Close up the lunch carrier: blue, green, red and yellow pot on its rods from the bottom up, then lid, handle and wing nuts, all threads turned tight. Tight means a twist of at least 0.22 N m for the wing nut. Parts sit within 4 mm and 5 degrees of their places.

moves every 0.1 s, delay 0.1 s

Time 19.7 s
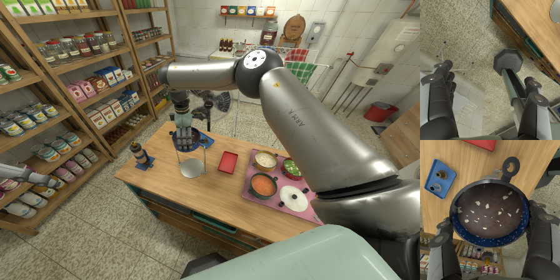C545 R471619376500600500503500400126t500423644i523572647m500577645r477573646e528528328 L389576285500600499596500526126t500576645i523426647m500426647r477426647e382490211 E484545

hold
hold
hold
hold
hold
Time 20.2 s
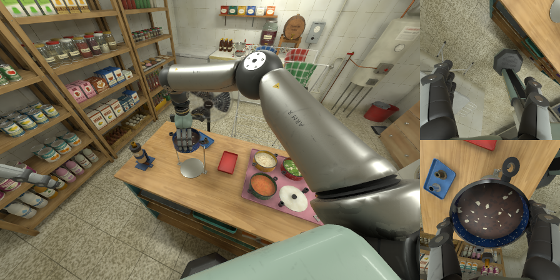C545 R471620375500600500503500400126t500423644i523572647m500577645r477573646e528529329 L388576285500600499596500526126t500576645i523426647m500426647r477426647e381490211 E484545

hold
hold
hold
R503498498
R504498499
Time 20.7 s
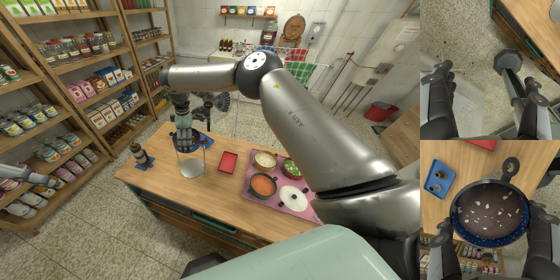C545 R471620375500600500503500400126t500423644i523572647m500577645r477573646e528529329 L388576285500600499596500526126t500576645i523426647m500426647r477426647e381490211 E484545

hold
hold
hold
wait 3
R503502496
R504505495
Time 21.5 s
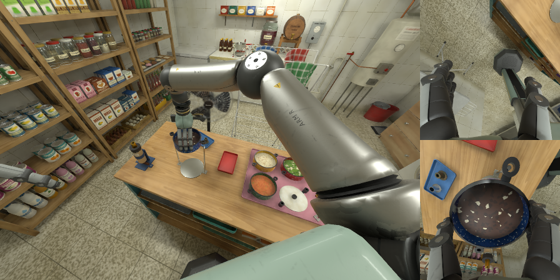C545 R472620376500600500503500400126t500423644i523572647m500577645r477573646e529529329 L388576285500600499596500526126t500576645i523426647m500426647r477426647e381490211 E484545

R504506496
R503505498
R502505499
R501507499
R501515498
